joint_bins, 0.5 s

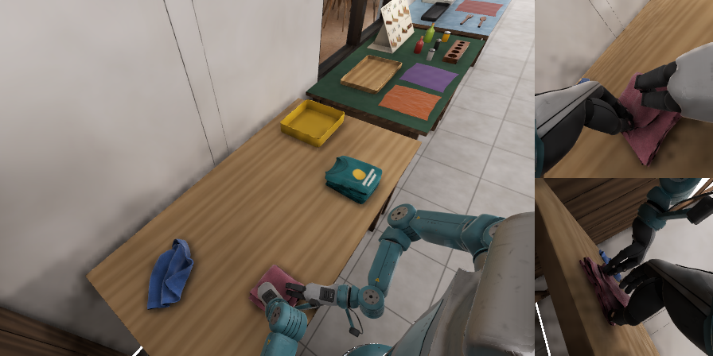R joints 52 25 -96 118 -37 -76 71, 446 10 837, 66 5 -75, 64 49 60, 46, tips 15 16 124, 21 77 125, 4 77 125. L joints 63 36 -74 115 29 -74 62, 490 82 839, 0 -5 -100, -96 26 -2, 0, tips 14 -38 126, 20 -52 126, 4 -51 125. Torso joints 268. Base. Camera 290 262 1719, 45 -49 -75, -78 -62 -7

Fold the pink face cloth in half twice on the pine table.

128 128 128 128 128 128 128 125 128 128 128 128 128 128 128 128 128 121 134 127 142 116 127 136 0 128 128 128 128 128 128 128 128 128 128 128 128 128
